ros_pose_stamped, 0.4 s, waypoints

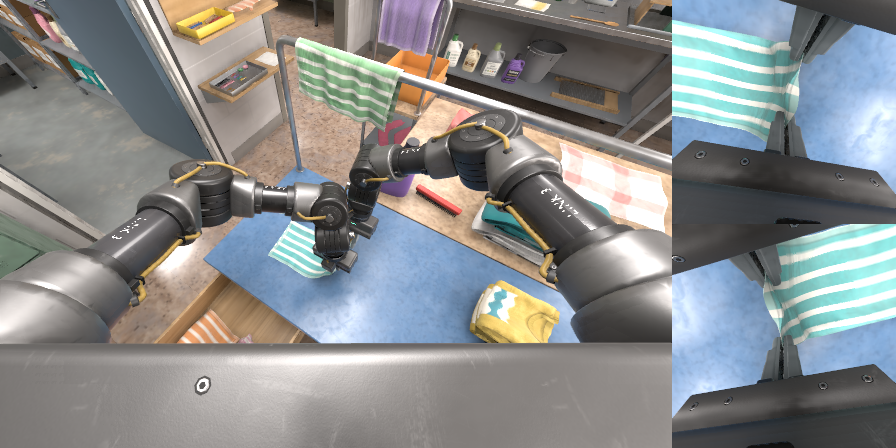R 484 -48 925, -23 12 -97, 50 86 -1, 3. L 411 -3 926, 9 -5 -99, -51 -86 0, 3. Base. Head 0 58. Camera 119 0 1623, 53 0 -85, 0 -100 0
right_pose: {position: {x: 0.4845, y: -0.0476, z: 0.9247}, orientation: {x: -0.260, y: -0.957, z: -0.029, w: 0.128}}
right_gripper: {position: 0.0028}
left_pose: {position: {x: 0.4107, y: -0.0031, z: 0.9261}, orientation: {x: 0.964, y: -0.263, z: 0.049, w: 0.013}}
left_gripper: {position: 0.0026}
base: {forward: 0.0000, left: 0.0000, turn_left: 0.000}
head: {pan: -0.001, tilt: 1.013}

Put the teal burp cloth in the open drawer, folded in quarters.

right_pose: {position: {x: 0.4626, y: -0.0084, z: 1.0641}, orientation: {x: -0.416, y: -0.903, z: -0.047, w: 0.101}}
right_gripper: {position: 0.0033}
left_pose: {position: {x: 0.4062, y: 0.0573, z: 1.0641}, orientation: {x: 0.906, y: -0.417, z: 0.066, w: 0.034}}
left_gripper: {position: 0.0032}
